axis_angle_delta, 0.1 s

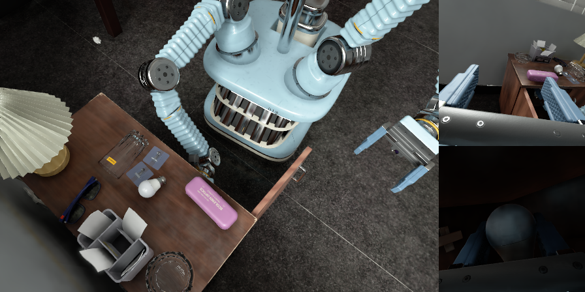R 664 52 363, 87 31 39, 37 -93 -9, 64. L 410 387 628, 92 -37 -10, -37 -93 4, 94. Camera 787 216 1184, -38 -22 -90, -54 84 2

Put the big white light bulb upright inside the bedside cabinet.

right position: 0.3 0.0 -0.7; rotation: -0.08 0.95 -0.29 0.1; gripper: 6.0
left position: 0.0 0.0 0.0; rotation: 0.57 -0.79 -0.22 0.1
